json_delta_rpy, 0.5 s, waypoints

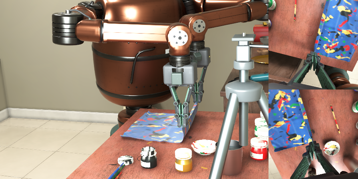R 661 -159 73, 1 0 -100, 70 71 1, 2. L 479 20 75, 1 0 -100, -70 -71 -1, 2. Camera 1716 -796 511, -88 40 -26, 43 90 -7

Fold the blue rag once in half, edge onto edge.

{"right": {"position": {"x": -78.9, "y": -73.0, "z": 50.0}, "rotation": {"roll": -0.2, "pitch": 0.3, "yaw": 0.2}, "grip": 0.00}, "left": {"position": {"x": -79.0, "y": -73.1, "z": 50.0}, "rotation": {"roll": 0.2, "pitch": 0.4, "yaw": 0.6}, "grip": 0.00}}
